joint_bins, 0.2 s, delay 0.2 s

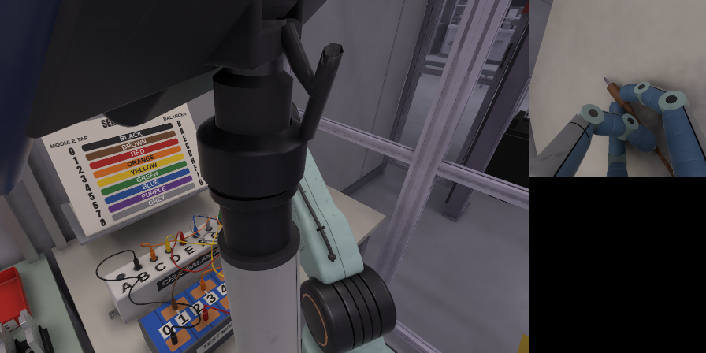R joints 23 46 112 -108 40 -18, 418 -366 16, 12 -75 -65, -9 64 -76, 21, tips 0 29 101, 11 5 144, -13 6 145. Torso joints 279. Base. Camera -131 301 742, 60 -59 -54, -69 -73 3

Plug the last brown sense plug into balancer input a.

126 102 143 131 128 144 10 128 128 128 128 128 128 128 128 128 128 128 128 128
